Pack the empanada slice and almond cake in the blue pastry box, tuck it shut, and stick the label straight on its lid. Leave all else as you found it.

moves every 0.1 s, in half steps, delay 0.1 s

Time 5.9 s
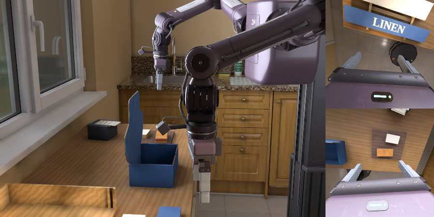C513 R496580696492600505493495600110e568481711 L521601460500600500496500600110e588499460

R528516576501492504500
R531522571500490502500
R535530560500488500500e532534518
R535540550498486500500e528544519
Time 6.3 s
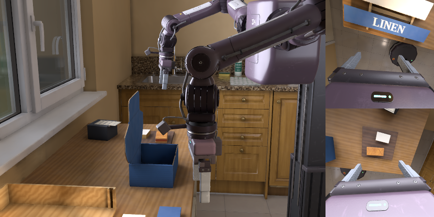C513 R501584713488599504487494599110e578486715 L521601460500600500496500600110e588499460

R535548540496482499500e526546517
R532554526496478499500e517552515
R529560512496476499500e515556513
R523562501496472499500e508556511
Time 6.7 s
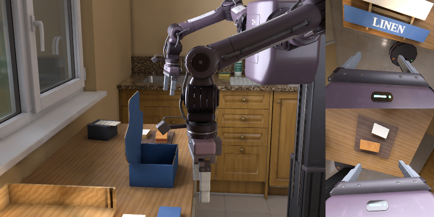C513 R508594722489599500473497596110e585496719 L521601460500600500496500600110e588499460

R516562490496468499500e500560508
R512562479496466499500e491560506
R504560473496464499500e482554502
R500556469498462498500
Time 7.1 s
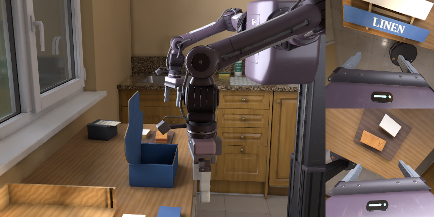C513 R512609720491599493451501587110e585508721 L521601460500600500496500600110e588499460

R497552468500460498500
R493546467500458500500e473542496
R489538468502458500500e466532493
R486532470502458500500e461522492
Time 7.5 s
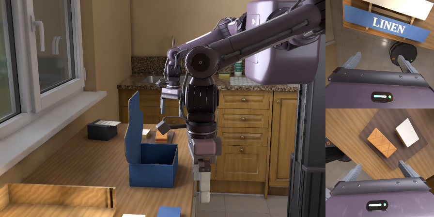C513 R510621713495599489426503568110e580517720 L521601460500600500496500600110e588499460

R483526475504460501500e463518491
R481520479506462501500e461514490
R484516483506464499500e465508489
R483510487506466501500e465506489
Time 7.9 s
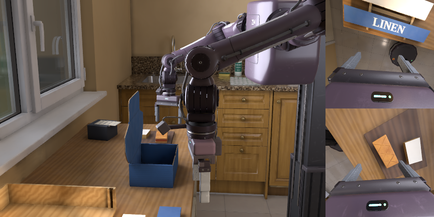C513 R506627707498600491409502541110e572521718 L521601460500600500496500600110e588499460

R484506491506470501500e471504490
R485504495506472501500e469502490
R485502499506476501500e469502490
R488498501506480501500e474498491
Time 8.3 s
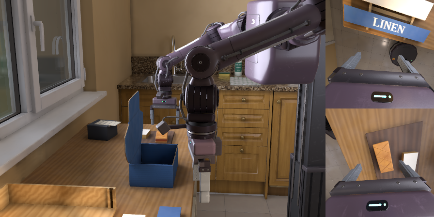C513 R502629705500600496402501518110e566522716 L521601460500600500496500600110e588499460

R492498500504484499500
R492498502504490501500
R496498501502494502500
R500498500502496500500
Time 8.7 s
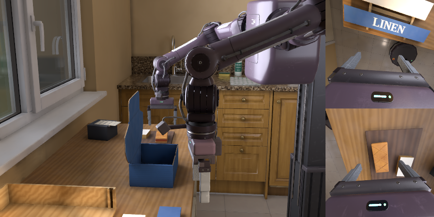C513 R499629705500600499400500506110e562521715 L521601460500600500496500600110e588499460

hold
hold
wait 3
R504498501
hold
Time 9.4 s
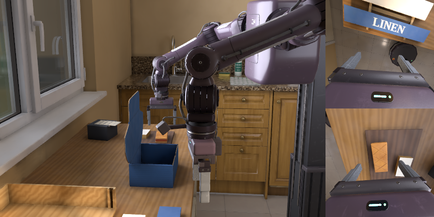C513 R499629705500600500400500504110e562521715 L521601460500600500496500600110e588499460

R504498501
hold
hold
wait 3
L506498501
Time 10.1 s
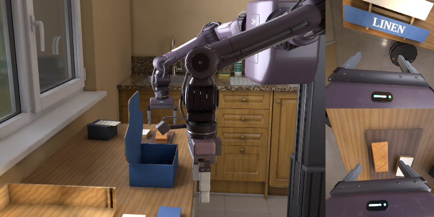C513 R499629706500600500400500504110e562521715 L521601460500600500496500600110e588499460

L508500500502502502500
L510502500
L510502500504502501500
L513504501504504501500
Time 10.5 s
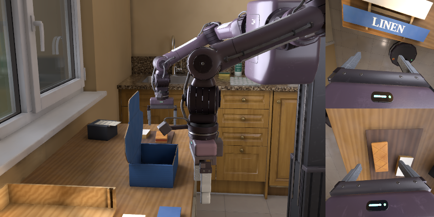C513 R499629706500600500400500504110e562521715 L522601460500600502497498600110e590500459

L513504503504506501500
L512504508506506501500e508514498
L510506510507506503500e512522498
L509510514509508502500e513528495
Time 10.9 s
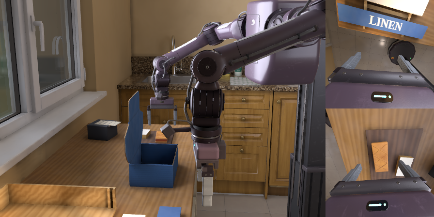C513 R499629706500600500400500504110e562522715 L523603461499600506501494600110e592502459

L508512519509510502500e507532496
L507514523509512502500e509534496
L502514528511514504500e504538499
L497512535511516504500e500540498
